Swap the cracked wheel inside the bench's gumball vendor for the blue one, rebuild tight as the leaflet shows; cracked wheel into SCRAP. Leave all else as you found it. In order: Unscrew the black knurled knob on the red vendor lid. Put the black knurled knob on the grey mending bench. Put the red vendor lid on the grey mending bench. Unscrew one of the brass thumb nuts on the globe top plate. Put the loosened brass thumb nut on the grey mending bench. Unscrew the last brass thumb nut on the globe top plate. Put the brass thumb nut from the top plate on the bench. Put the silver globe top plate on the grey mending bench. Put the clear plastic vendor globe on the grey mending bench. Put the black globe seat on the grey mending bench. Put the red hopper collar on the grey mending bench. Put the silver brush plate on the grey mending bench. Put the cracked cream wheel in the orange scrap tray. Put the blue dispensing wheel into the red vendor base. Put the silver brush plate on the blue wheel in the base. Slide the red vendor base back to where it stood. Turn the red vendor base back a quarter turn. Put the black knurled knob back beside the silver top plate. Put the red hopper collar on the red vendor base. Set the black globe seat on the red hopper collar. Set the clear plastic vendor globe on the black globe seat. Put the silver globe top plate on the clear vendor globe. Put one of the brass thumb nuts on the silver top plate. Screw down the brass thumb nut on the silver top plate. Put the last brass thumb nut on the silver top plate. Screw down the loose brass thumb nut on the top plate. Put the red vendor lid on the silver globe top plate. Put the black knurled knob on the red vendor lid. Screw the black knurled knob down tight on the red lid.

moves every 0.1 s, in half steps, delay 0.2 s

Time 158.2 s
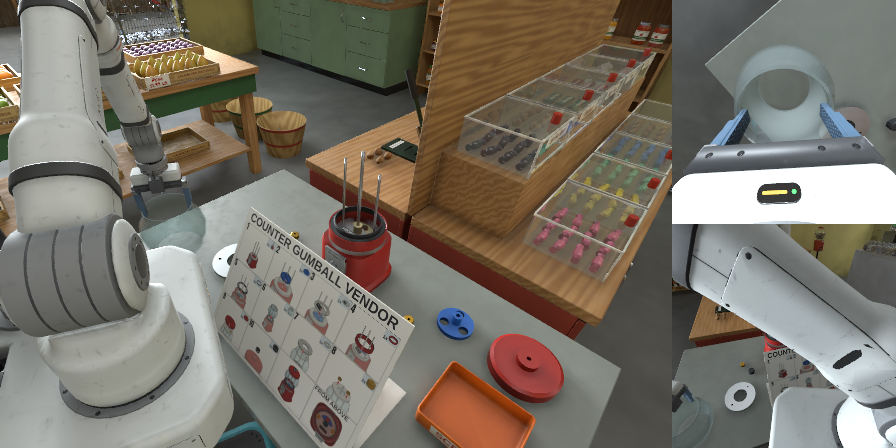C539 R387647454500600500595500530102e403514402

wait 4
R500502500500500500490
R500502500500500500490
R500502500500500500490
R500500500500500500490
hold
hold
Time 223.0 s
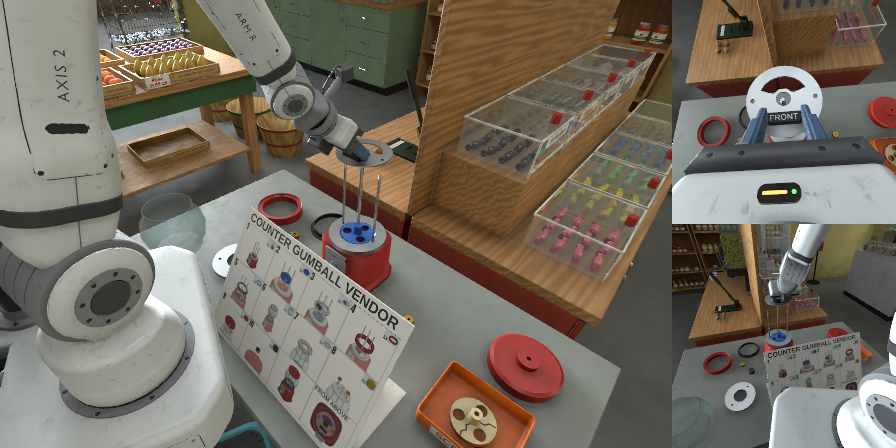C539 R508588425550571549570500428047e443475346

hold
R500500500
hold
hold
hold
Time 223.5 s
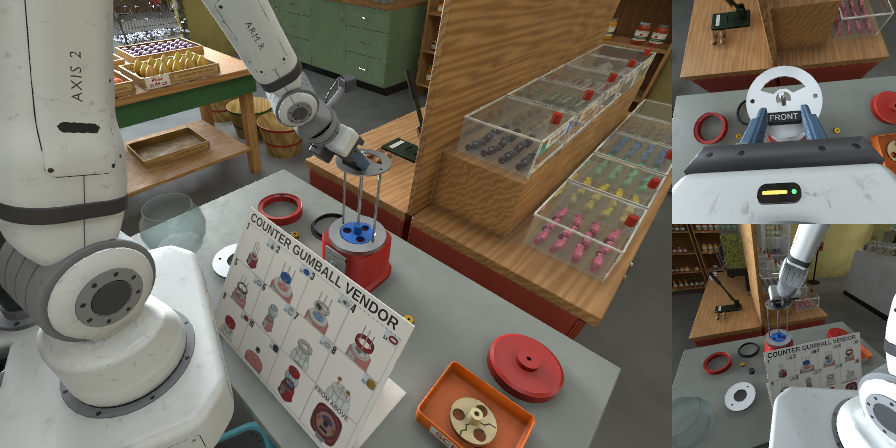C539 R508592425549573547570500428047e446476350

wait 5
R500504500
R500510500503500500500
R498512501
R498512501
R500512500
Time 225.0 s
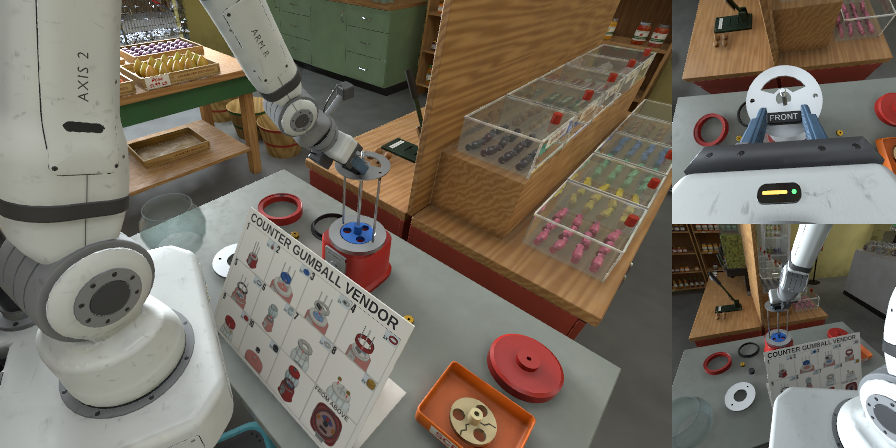C539 R508594425550571550570501429047e448477352

R500496497
R500488500
R500482500
hold
hold
hold
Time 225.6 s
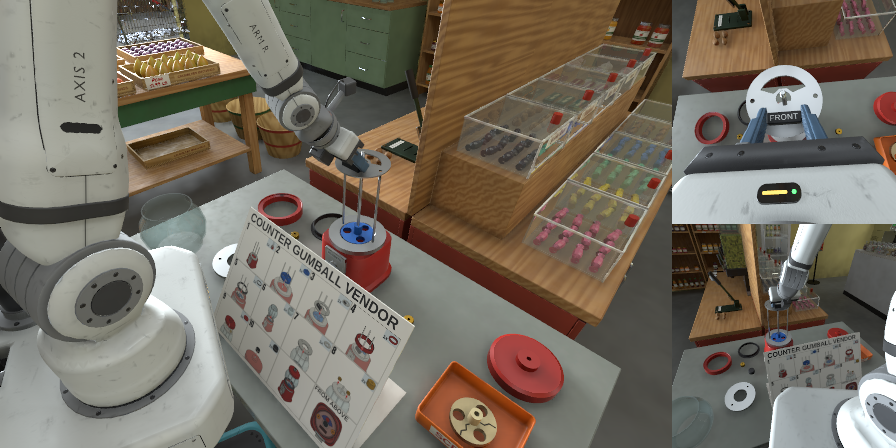C539 R508592425548573549570501429047e447477350

R500498500
hold
hold
hold
hold
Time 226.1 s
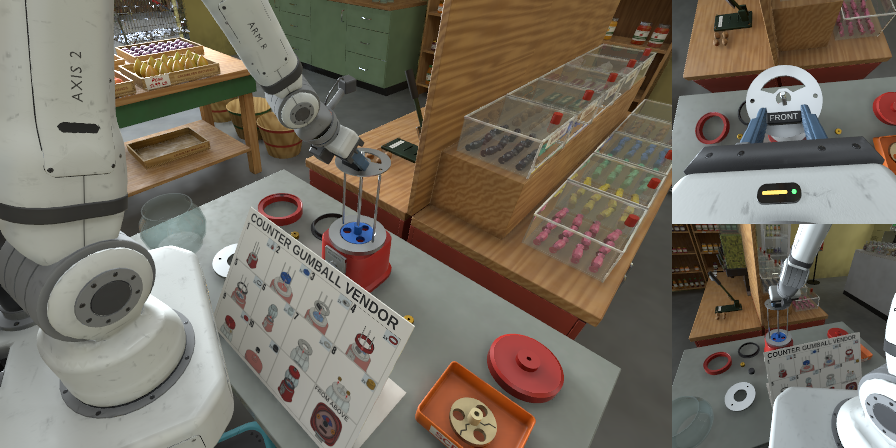C539 R508592425548573549570501429047e446476350

hold
R499504498
R499510498498500501500
R499512498
R499512498498500501500
R499512498
R500510500
hold
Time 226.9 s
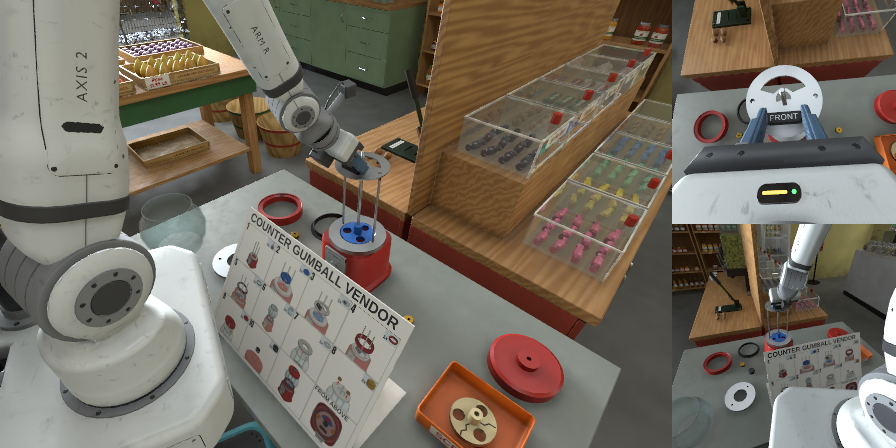C539 R508594425548574548570501429047e447477352

hold
hold
R500512500
R500526500
R500544500
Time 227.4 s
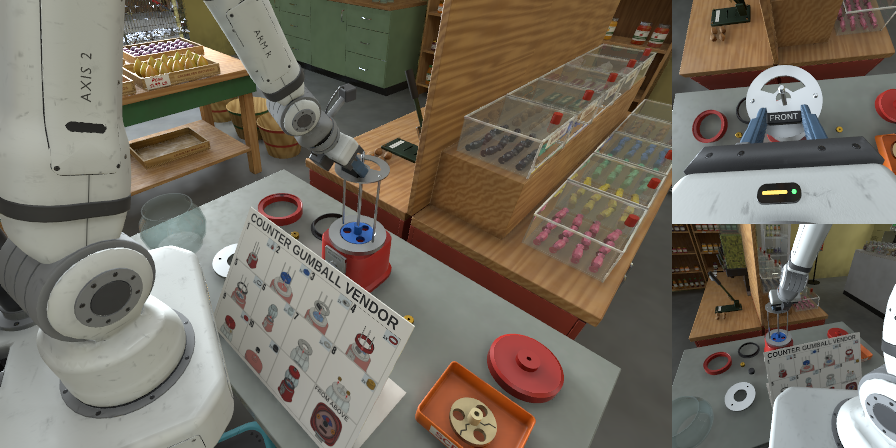C539 R508596425547574548570501429047e448478353

R500558500
R500576500
R500586500
R500590500
R500586500
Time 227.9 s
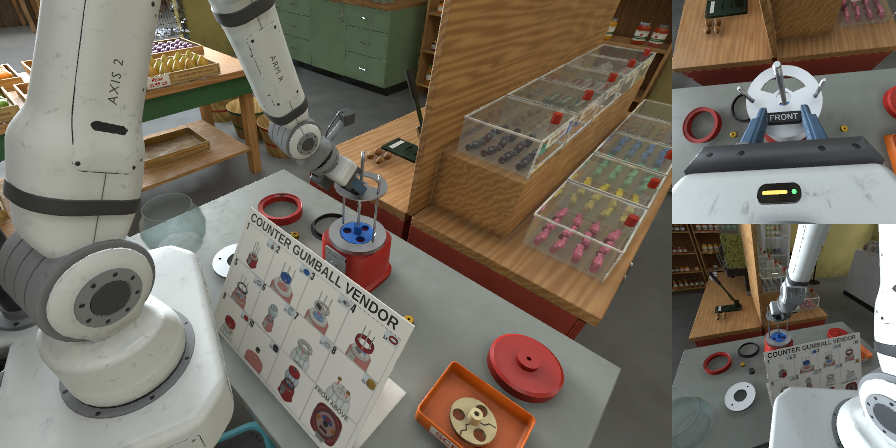C539 R508609425548574548570501429047e456483363

R500580500
R500570500
R500552500
R500536500
R500528500
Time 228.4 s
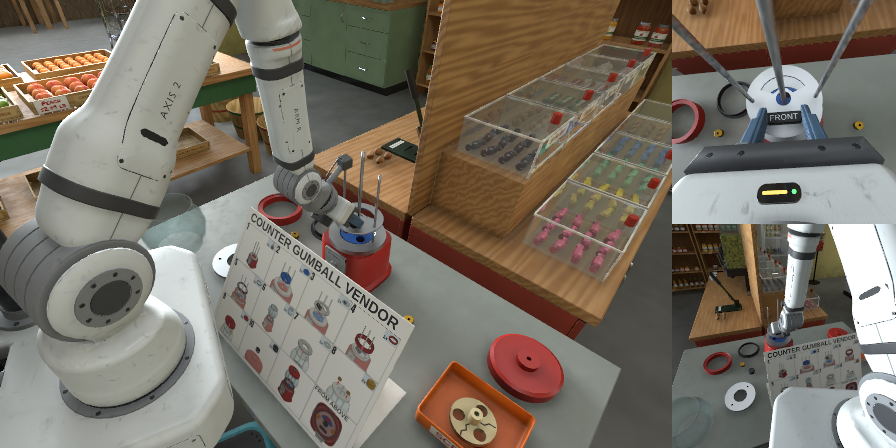C539 R508632425547574548570501429047e468499380

R500526500
R500524500
R500520500
R500512500
hold
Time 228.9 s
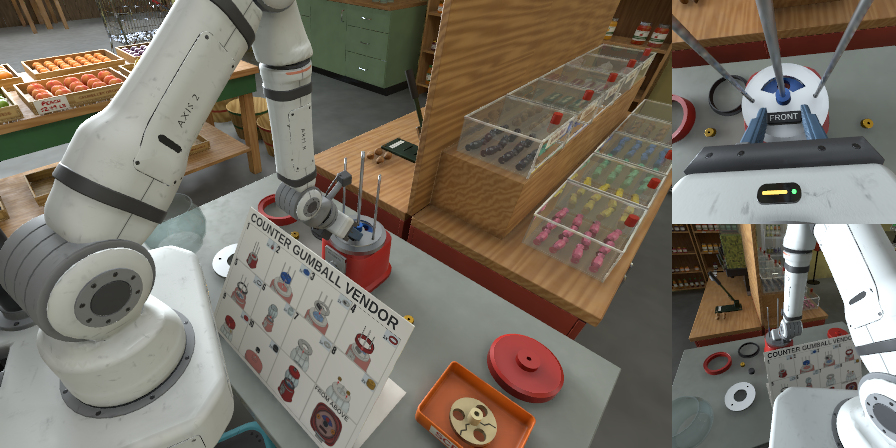C539 R508641425547574548570501429047e472506385

hold
R500506500500500500513
hold
hold
hold
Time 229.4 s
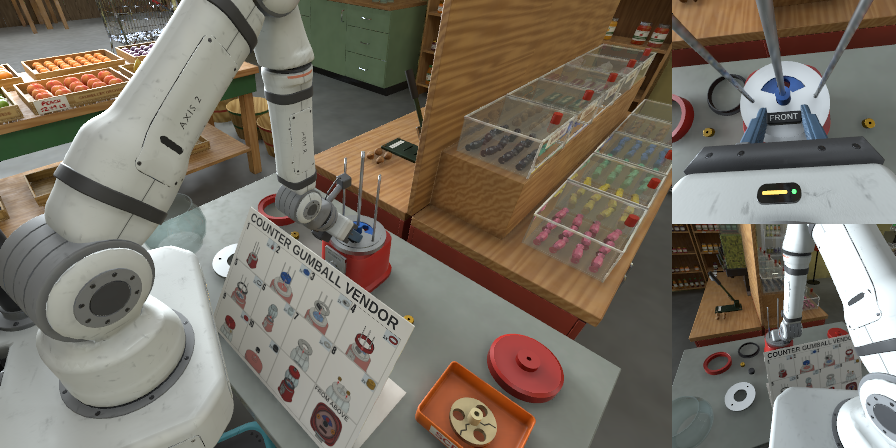C539 R508641425548574548570501429049e472507386

hold
hold
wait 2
R502490499
R502476499498500501466
R495462504
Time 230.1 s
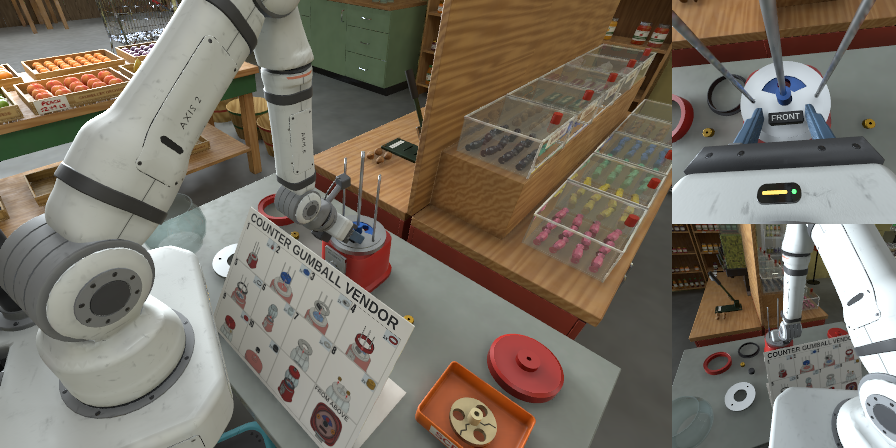C539 R508642425548573548570501429060e472507386

R487458509500504500500
R471472525502510499500
R448490547502516499500
R428502567502518499500
R416514574503516500500
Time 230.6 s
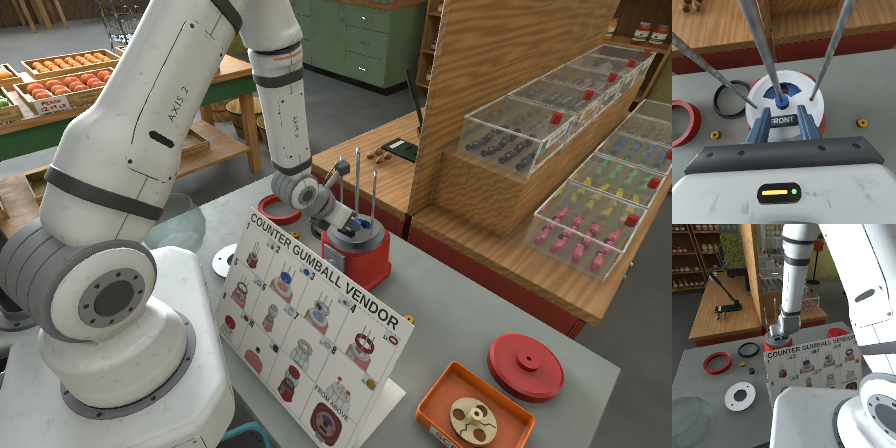C539 R507634426550573546567500426033e466500383

R409522578501504502500
R408524581501490502500
R411530578501474502500
R416536574503462503500
R419530572504458502500
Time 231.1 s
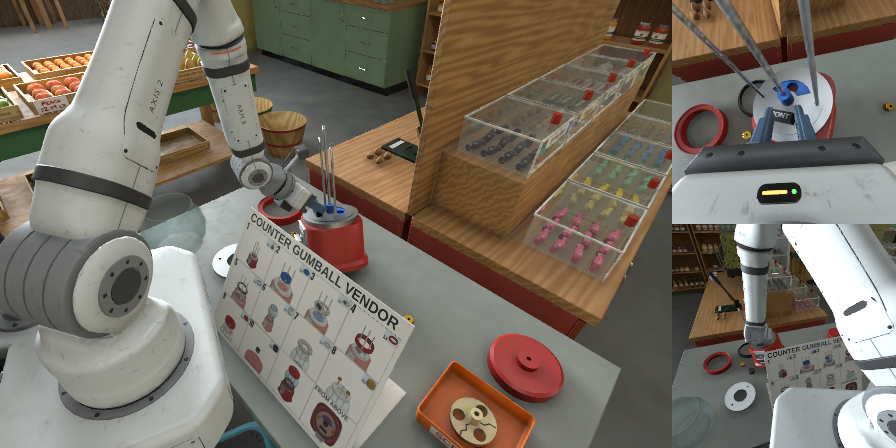C539 R486634443556571542560499420028e447503395

R413538571501458504500
R416548580502458506500
R422556582502458506500
R505506509500498503500
hold
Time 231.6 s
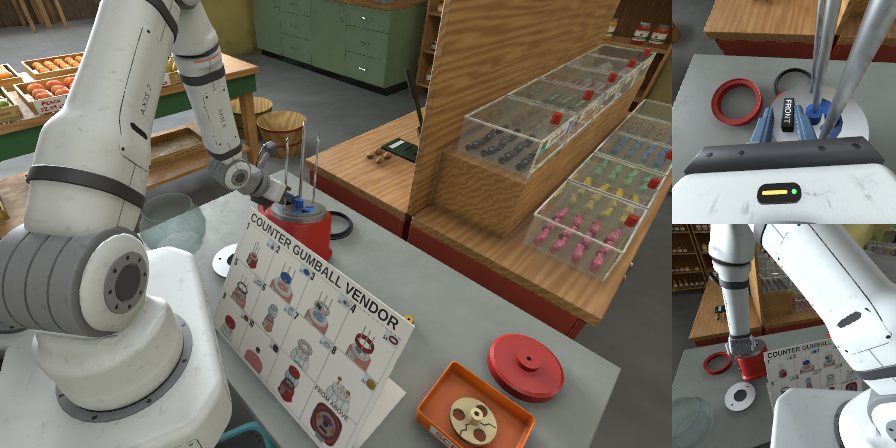C539 R468638456546570555579496439027e438508401

R499506514500496506504
R498506513
hold
R501504510
hold
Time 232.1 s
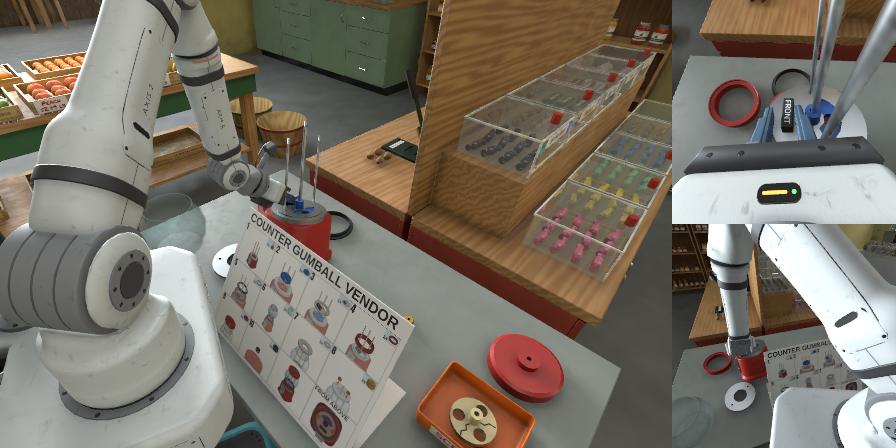C539 R469638456547569555578496438031e438508401

R500504506
R500502506498496501500
R498502504
R500502506
R500502503
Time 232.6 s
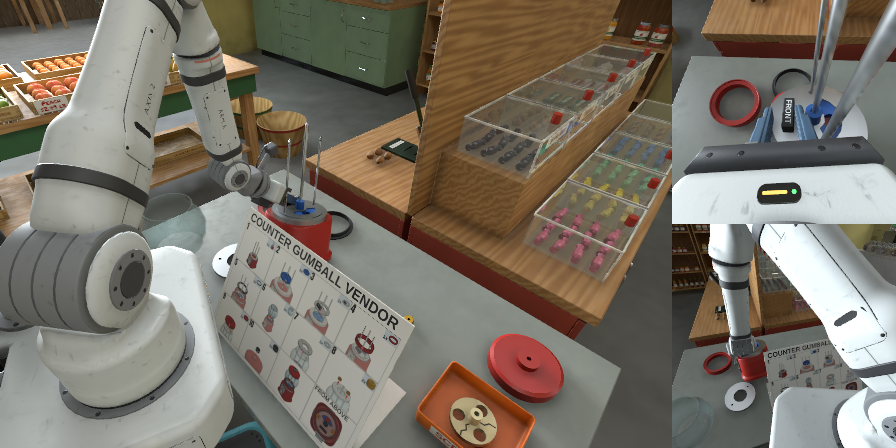C539 R469638456546569556579497438031e439508401

hold
R500500503
hold
R498500504
R495500504
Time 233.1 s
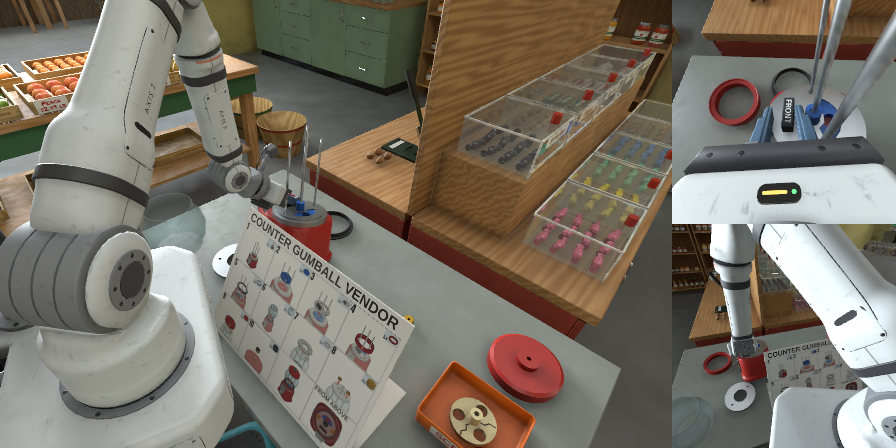C539 R469638454546569556579497439031e439508401

R493500501
R490500498498498501500
R488500492498500501500
R487500490
R487500490498500501500
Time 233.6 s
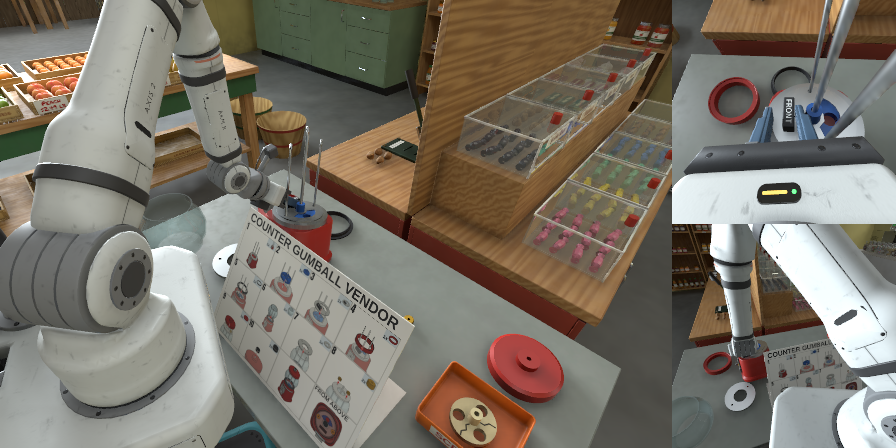C539 R469638453546569556579497439031e439507400

R487500488
R486500486498502501500
R486500486
R487500488
R487500488498500501500
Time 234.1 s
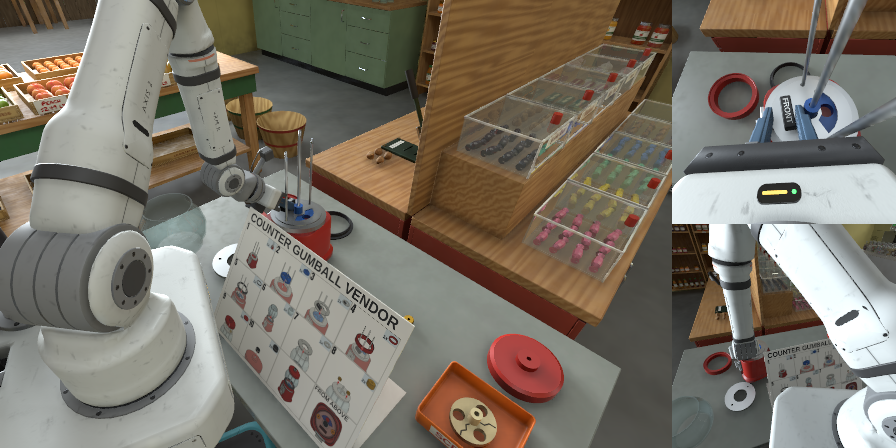C539 R467638450546570555578498437031e437506400

R487500488
R488500492498500501500
R490500495
hold
hold
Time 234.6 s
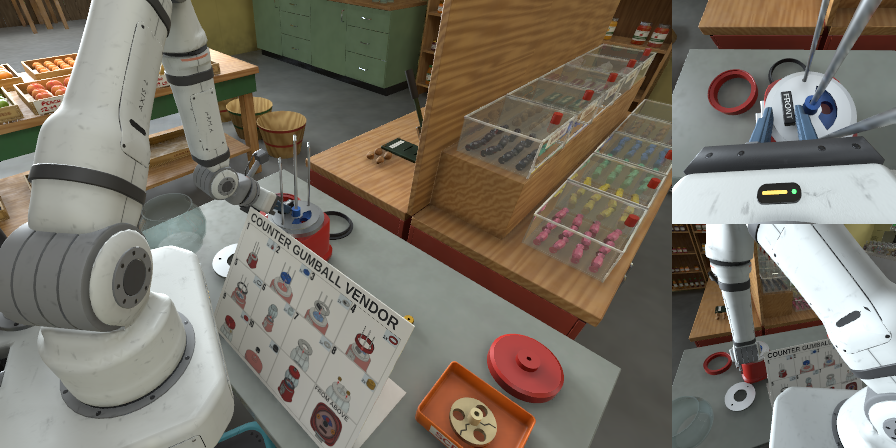C539 R464638446547570555577498437031e435506399

hold
hold
hold
hold
hold
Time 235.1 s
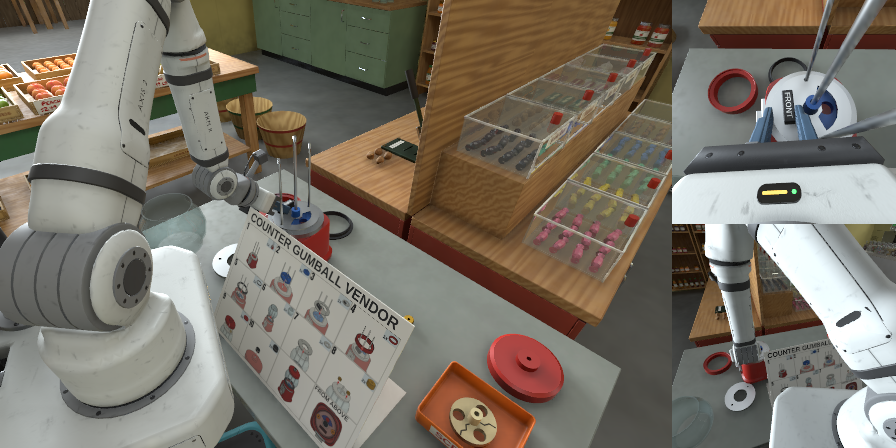C539 R464638446547570554577498437031e435506399

R496496501
R494492500
R493488498501500502500
R493486498
R493486498
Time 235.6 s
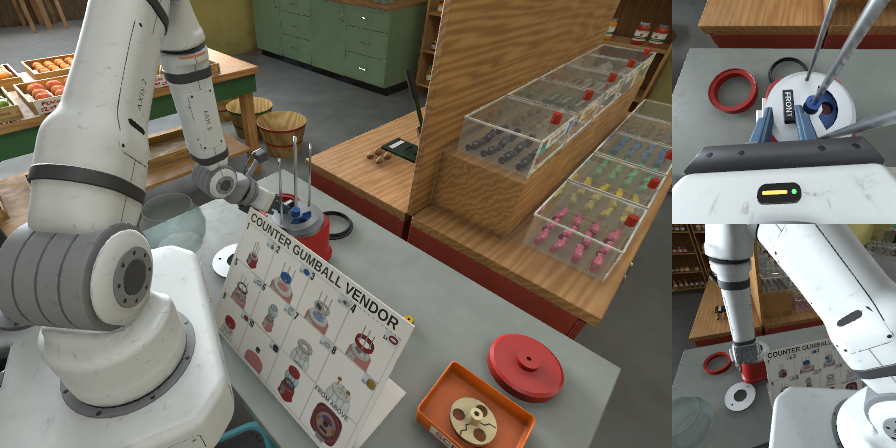C539 R464637446546570554577498437031e435505399

R494486500
R494486500
R494486500
R493486498
R492486499
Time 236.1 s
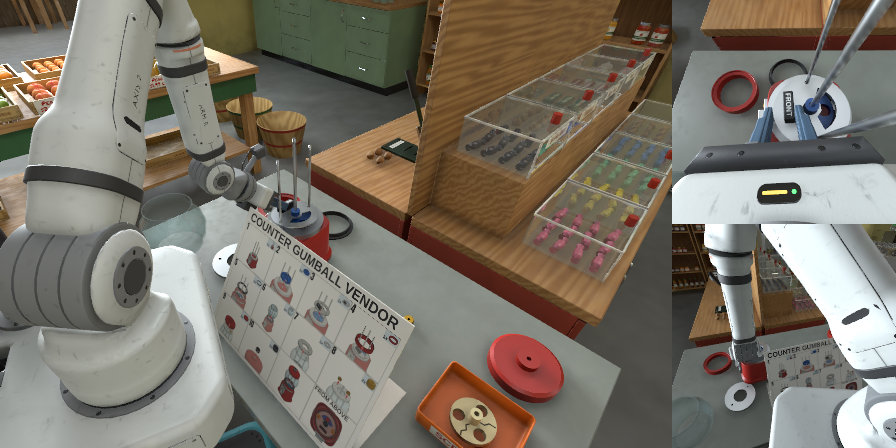C539 R463634445546570554577498436031e434502396

R488486505
R482488510
R479490515
R479492515500498500503
R480492514
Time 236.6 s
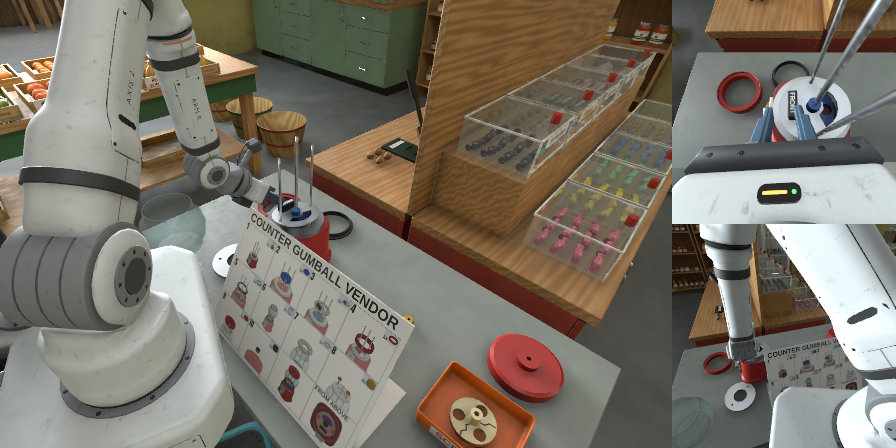C539 R460631446546570554577498437030e432499394

R480492514
R482492516501500502500
R482492516
R482492516
R480492514
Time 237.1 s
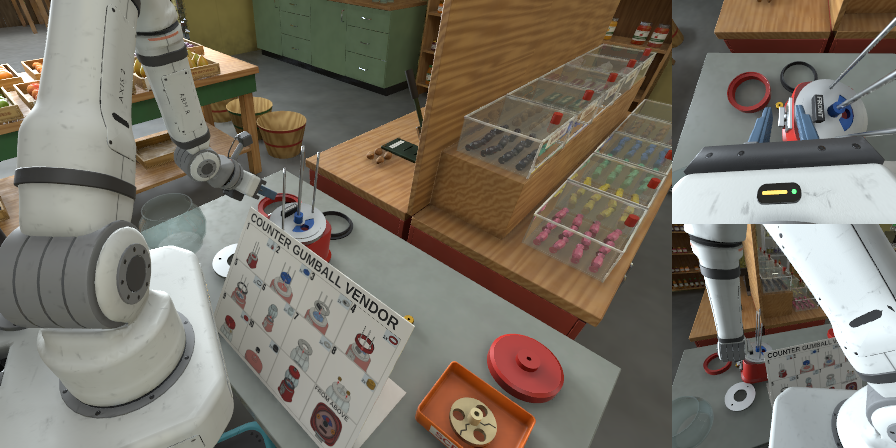C539 R455629450545570555578499437033e429498393

R483494511
R491494508
hold
R498498501
hold
